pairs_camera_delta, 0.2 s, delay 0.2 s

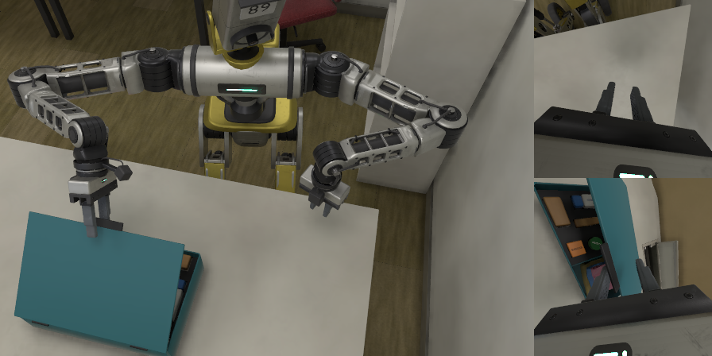R -366 106 995, 0 96 29, -18 29 -94, 44. L 135 76 1165, 0 57 82, 81 49 -33, 28. Base. Camera 1132, 0 -57 -82

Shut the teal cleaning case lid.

R: position x=+4 y=+1 z=+40 rotation rx=-1.5 ry=+0.1 rz=-1.8 grip=-1 | base forward=+0 left=+0 turn_left=+0.0
